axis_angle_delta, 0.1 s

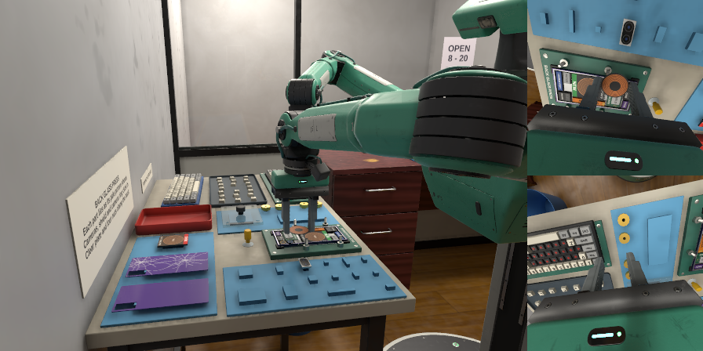R 459 -236 118, 0 0 -100, -2 100 0, 36. L 528 37 62, 0 0 -100, 100 2 0, 43. Base. Camera 692 735 377, -12 -95 -27, -99 13 -1

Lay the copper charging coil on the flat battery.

right position: 0.0 0.0 0.0
left position: -3.1 -2.4 -0.1; rotation: -0.71 0.70 -0.04 0.2; gripper: 4.1
base: 0.0 0.0 0.0
